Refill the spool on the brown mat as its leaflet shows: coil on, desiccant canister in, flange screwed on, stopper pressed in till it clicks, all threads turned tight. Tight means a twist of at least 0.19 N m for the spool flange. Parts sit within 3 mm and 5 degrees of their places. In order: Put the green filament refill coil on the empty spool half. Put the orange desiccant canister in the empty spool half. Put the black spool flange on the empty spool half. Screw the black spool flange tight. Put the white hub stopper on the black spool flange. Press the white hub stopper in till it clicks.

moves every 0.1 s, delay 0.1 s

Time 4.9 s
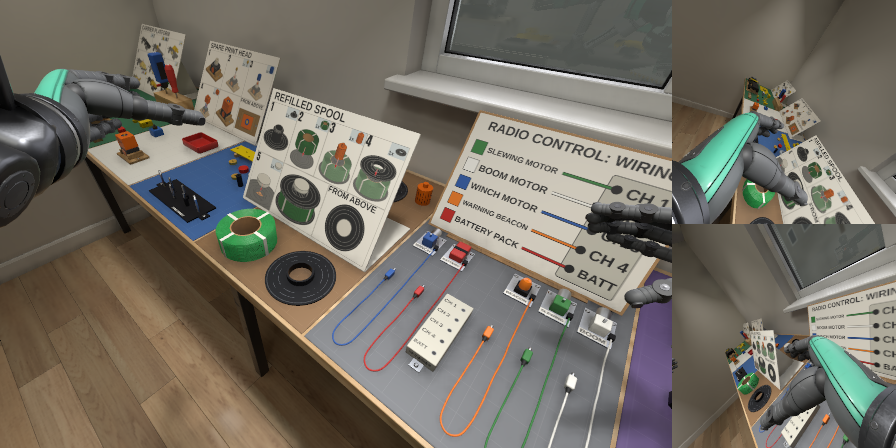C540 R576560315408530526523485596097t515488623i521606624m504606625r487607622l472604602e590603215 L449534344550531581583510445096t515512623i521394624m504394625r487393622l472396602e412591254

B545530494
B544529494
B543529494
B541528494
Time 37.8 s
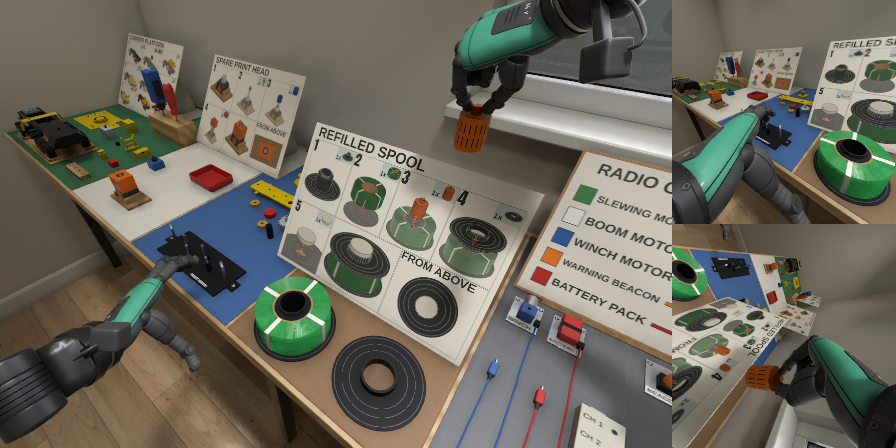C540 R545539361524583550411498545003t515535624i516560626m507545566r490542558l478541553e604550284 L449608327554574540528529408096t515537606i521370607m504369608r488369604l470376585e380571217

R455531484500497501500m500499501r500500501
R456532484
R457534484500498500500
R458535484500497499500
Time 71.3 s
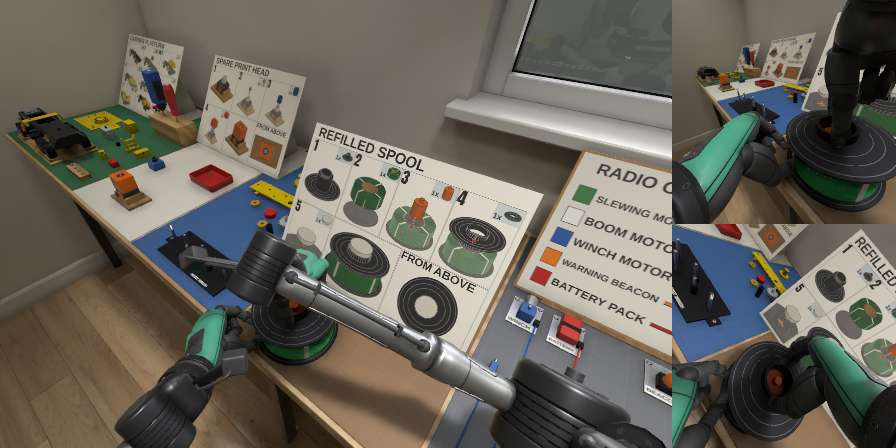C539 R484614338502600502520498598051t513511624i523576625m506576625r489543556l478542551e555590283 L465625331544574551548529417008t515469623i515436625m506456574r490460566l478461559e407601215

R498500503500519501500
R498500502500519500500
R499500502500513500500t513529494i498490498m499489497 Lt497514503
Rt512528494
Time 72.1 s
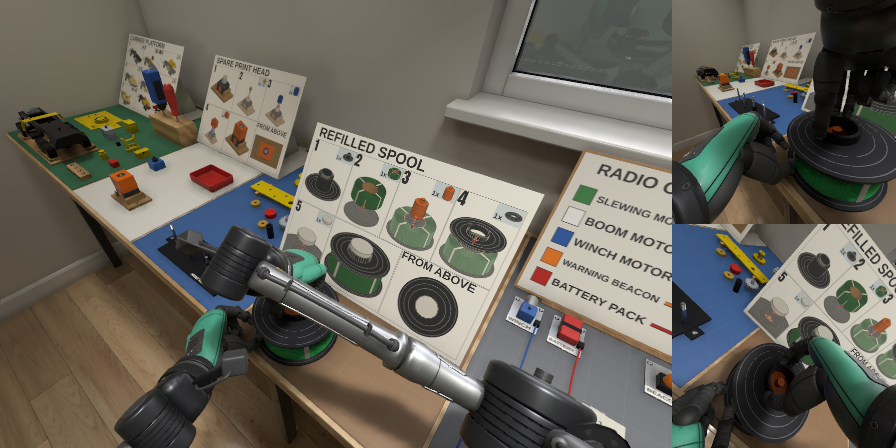C540 R483614338501600502544498590048t523514625i522575625m505578625r489543556l478542551e547590282 L465625330544574551548529417007t516468624i515436625m506456574r490460566l478461559e408601215

R502498501t501500500i500501500m500501500 Lt496534499i500486500
Rt501499500i500501500m500501500 Lt496542497i499483500
Rt501499500i500502500m500502500 L503507498t496550494i499483500
Rt501499500i500503500m500503500 L500504496t496548494i500488500
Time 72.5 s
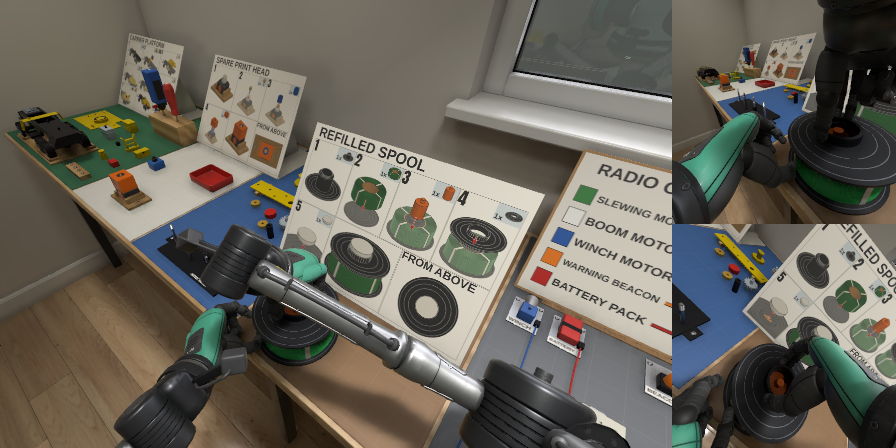C540 R483614338501600501545498589052t523511625i523576625m506579626r489543556l478542551e547589282 L465625331544574551548529417022t516476623i515422626m506456574r490460566l478461559e408601215

R500498501t499496500i500506500m500506500r500499501l500499501 L496500494t496540493
R501494501501500502500t495491499i500512500m500510499r501497503l500500503 L487492495t491522494
R503487500502501505500t491490499i501511500m500508500r500498506l500499504 L479479498500500500500t495495501e476481499
R512480499505501509500t493495500 L469471504498501499500t500479506e465471507
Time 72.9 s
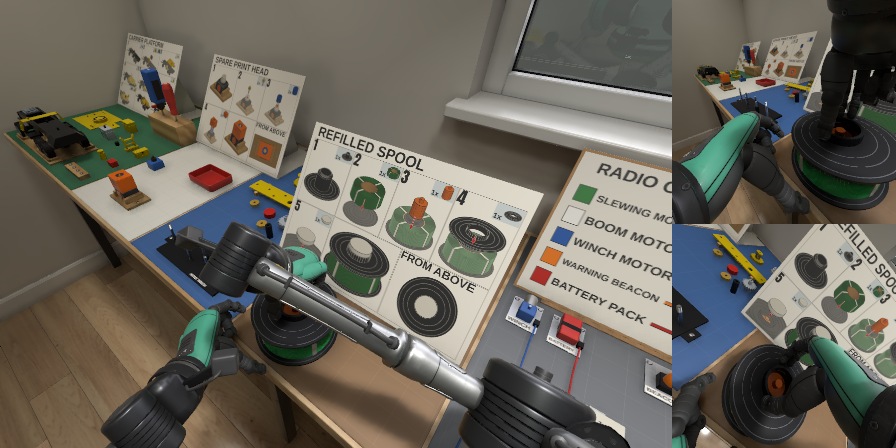C540 R483612338500600502545498589063t522507625i523583625m506586625r490541557l478541552e547589282 L462623329544575550548528417073t514521619i515410626m506456574r490460566l478461559e404598213

R522474499507501512500t496500500m501501500r500500503l501498505 L462469510497502498500t501478505e460464512
R532473500507500514500r500500502l501498503e540508493 L460467515496503498500
R537473502507501515500r500500502l501499503e543507489 L463463517496503498500t501493501
R538473502508501516500t500501500r500500502e542507485 L468457518496502498500
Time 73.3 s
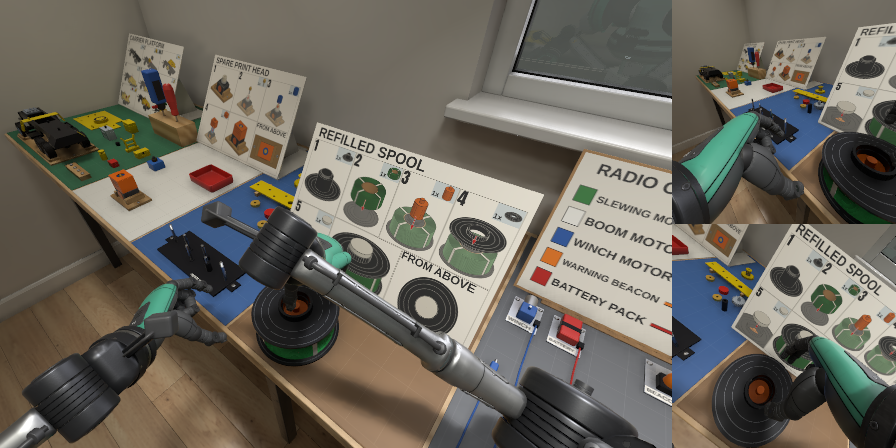C540 R491602339484598511546498589073t515502624i523590625m506590625r490540563l479539558e558592281 L448611332547575546546524414051t515499624i515410626m506456574r490460566l478461559e389584218

R538473501508501516500r500500502e540507481 L473455518495502498500t500499500
R538473500508501516500r500500502l500500501e539506479 L478453518495503497500
R538474501508501516500 L481451519496503497500
R536476501507501515500 L483452519496502498500
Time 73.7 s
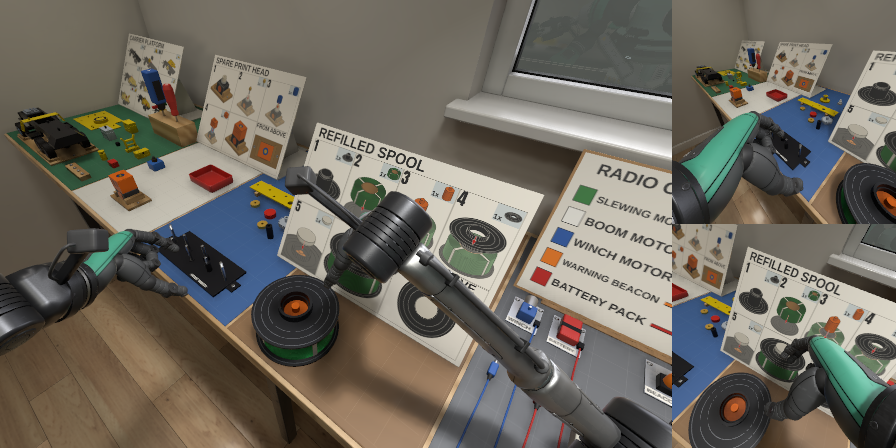C540 R506590340462590522547499588073t515503624i524590625m507590625r490540565l479539559e576594273 L437593339551576539543516411048t515497625i515410626m506456574r490460566l478461559e378567225

R533477501507501513500 L484452520496502498500
R525483501505500510500 L484452519496503497500
R516489501503500507500 L484452519496503497500
R507495501 L484452519496503498500
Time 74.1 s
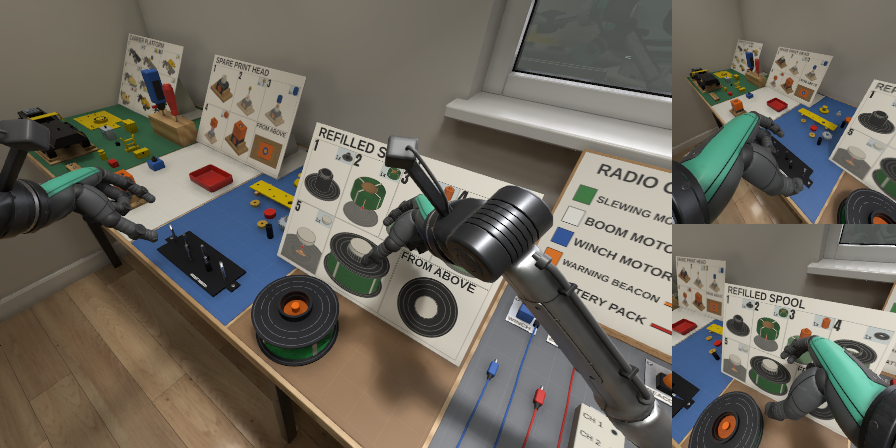C540 R518581340446579530548500588073t515503624i524590625m507590625r490540566l479539560e587596264 L430573346555577532540510409048t515497624i515410626m506456574r490460566l478461559e377561234

R502499500 L485454519496503498500
L486457517496503498500
L488461515497502498500
L492470511498501499500
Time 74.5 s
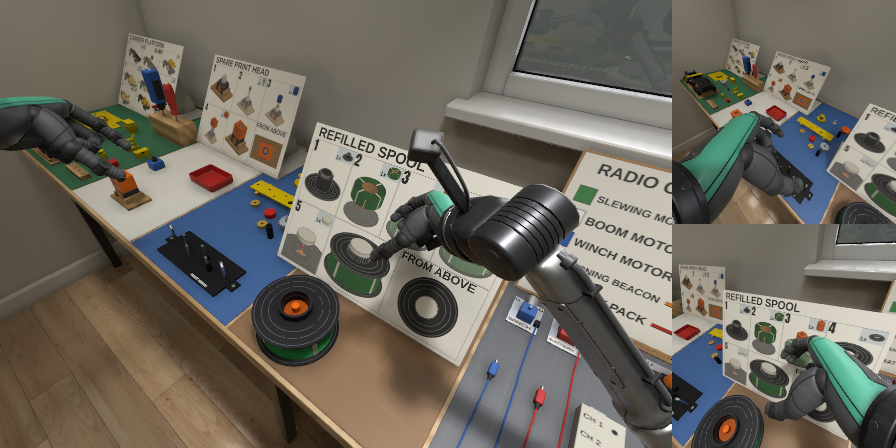C540 R520579340444577531548500588073t515503624i524590625m507590625r490540566l479539560e589596262 L424554354559577525536503407048t515497624i515410626m506456574r490460566l478461559e381560247

L495481507498501499500
R500499500501500500500 L497491504
L498497501
hold
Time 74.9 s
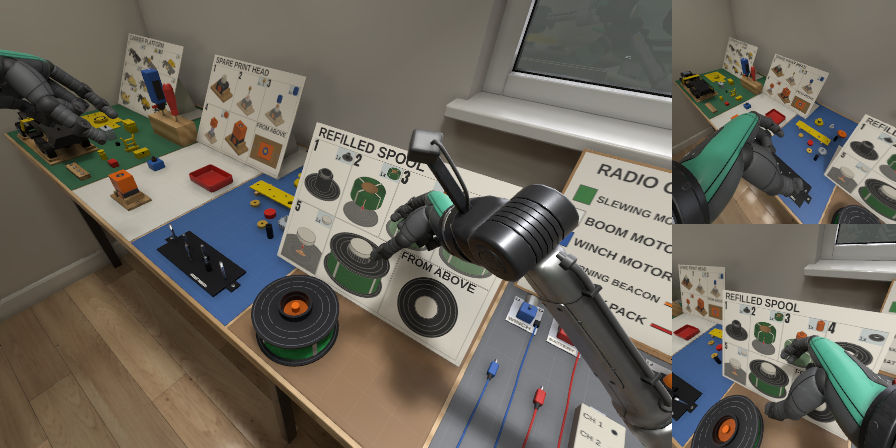C540 R520579340444577531548500588073t515503624i524590625m507590625r490540566l479539560e589596262 L421545357561577521534500406048t515497624i515410626m506456574r490460566l478461559e384557255

hold
hold
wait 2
L500501501
hold
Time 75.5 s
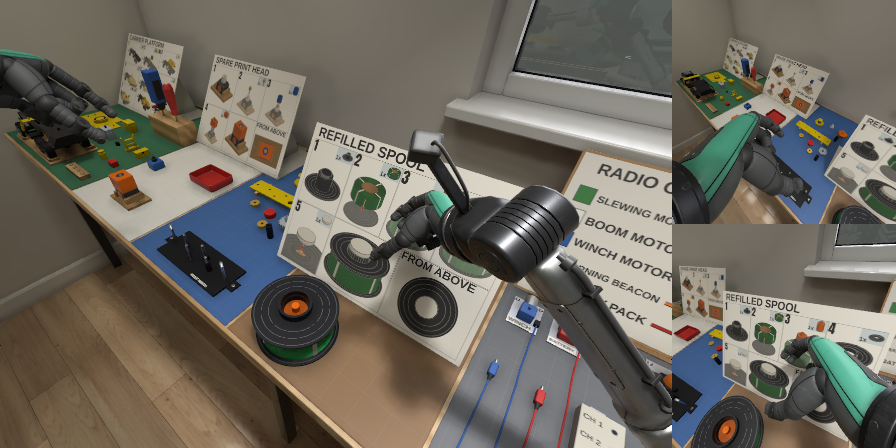C540 R520579341444576531548500588073t515503624i524590625m507590625r490540566l479539560e589596262 L421545357561577522534500406048t515497624i515410626m506456574r490460566l478461559e384557255

hold
hold
B500501498
B500505493
B501512485
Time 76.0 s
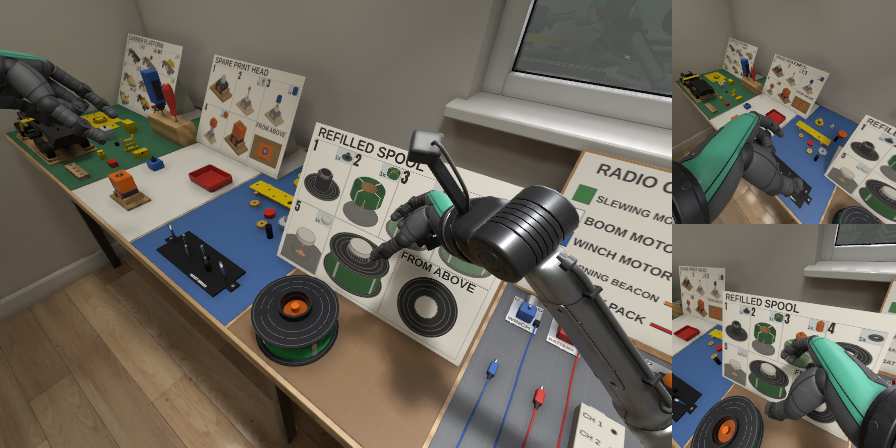C540 R520579341444576531548500588073t515503624i524590625m507590625r490540566l479539560e589596262 L421545357560577522534500406048t515497624i515410626m506456574r490460566l478461559e384557255

B501518477
B501524469
B501529461
B502535454
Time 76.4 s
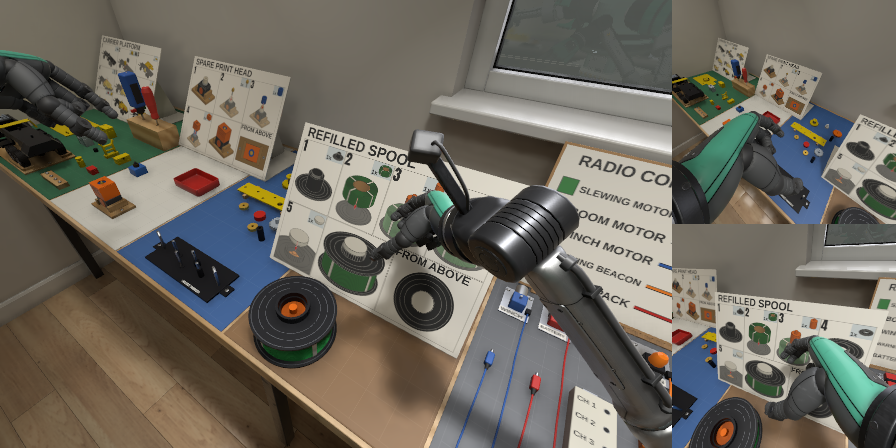C540 R520579341444576531548500588073t515503624i524590625m507590625r490540566l479539560e589596263 L421545357560577522534500406048t515497624i515410626m506456574r490460566l478461559e385557254

B503540447
L499500500 B504546440
B505550434
B505554429
